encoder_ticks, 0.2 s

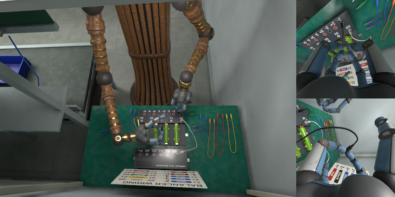R joints 7 31 -31 60 93 -86 -34, 665 138 320, -26 94 -22, 78 34 53, 4, tips 0 -12 161, 116 0 177, 0 12 161, -115 0 177. L joints -54 -34 40 131 17 -80 -50, 461 256 202, 38 -9 -92, -23 95 -19, 26, tips 0 23 176, 21 0 176, 0 -22 176, -22 0 176. Torso joints 623. Base. Camera 927 174 1466, -39 -11 -92, -5 99 -10
2128,2404,1700,2735,3106,1068,1661,4,0,-12,161,116,0,177,0,12,161,-115,0,177,1432,1662,2499,3536,2242,1139,1478,26,0,23,176,21,0,176,0,-22,176,-22,0,176,623,0,0,2048

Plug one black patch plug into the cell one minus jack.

2098,2415,1705,2672,3114,1087,1615,0,0,-1,153,116,0,176,0,-6,147,-116,0,177,1407,1652,2527,3541,2259,1192,1402,24,0,21,175,17,0,174,0,-17,174,-18,0,174,623,0,0,2048
